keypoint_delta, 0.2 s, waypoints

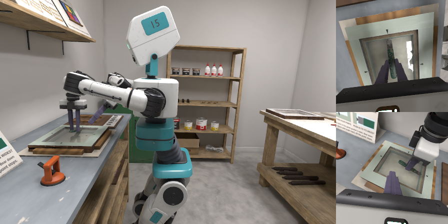R -395 288 1025, -63 74 -24, -36 0 93, 0. L -507 350 1074, 0 100 1, 100 0 4, 22. Base. Camera 412, 1 21 98, 100 -4 0

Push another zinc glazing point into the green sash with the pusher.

R499500500502502500502502500 L500501508478500498523500500 B500500500
